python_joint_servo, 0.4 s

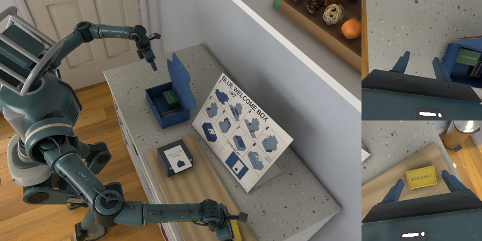R joints 90 73 -100 54 97 -54 -4, 525 -663 47, 43 -14 -89, -27 -96 1, 98. L joints 87 43 -78 89 -103 90 -135, 563 227 122, 26 0 -97, 0 -100 0, 60. Torso joints 263. Base. Camera 211 -922 1093, 26 59 -77, 91 -41 0
right.servo_j([1.567, 1.270, -1.752, 0.945, 1.696, -0.950, -0.065])
right.gripper.move(0.098)
left.servo_j([1.518, 0.749, -1.354, 1.559, -1.797, 1.569, -2.359])
left.gripper.move(0.060)
torso.move(0.263)
base.move(0.000, 0.000, 0.000)

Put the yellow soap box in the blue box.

right.servo_j([1.530, 1.263, -1.751, 0.934, 1.714, -0.916, -0.072])
left.servo_j([1.520, 0.749, -1.353, 1.559, -1.796, 1.571, -2.359])
